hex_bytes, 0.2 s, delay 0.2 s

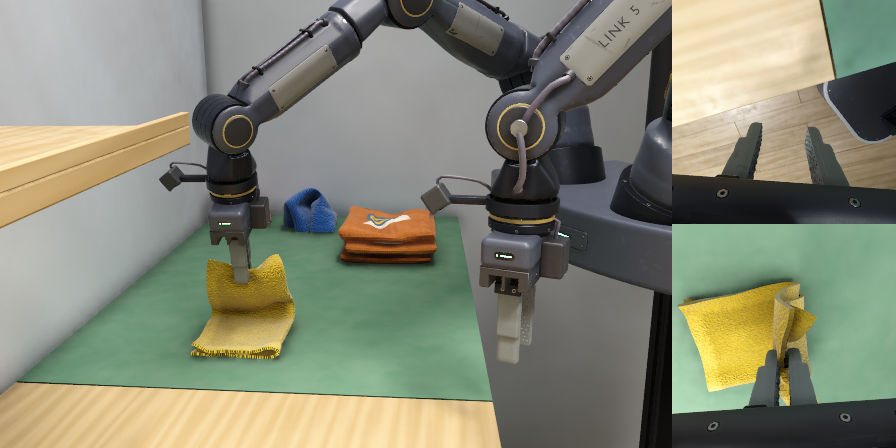R -141 319 973, 3 98 22, 10 -22 97, 8. L 178 301 674, -1 100 0, 48 0 88, 40. Base. Camera 1192, 0 25 97, 100 2 0

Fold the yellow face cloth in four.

8067198597C4806800F34800800800800800800A39800800800
